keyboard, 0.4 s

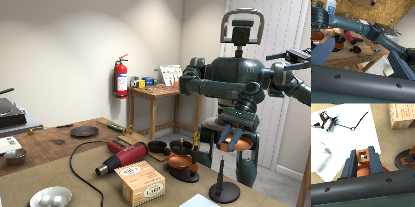R 235 296 665, -51 71 -48, -68 0 73, 23. L 506 52 954, -97 21 -13, -18 -27 95, 110. Base. Camera 1394, 1 25 97, 100 -5 0

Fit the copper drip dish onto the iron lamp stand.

R> a5 f25 s6 x23
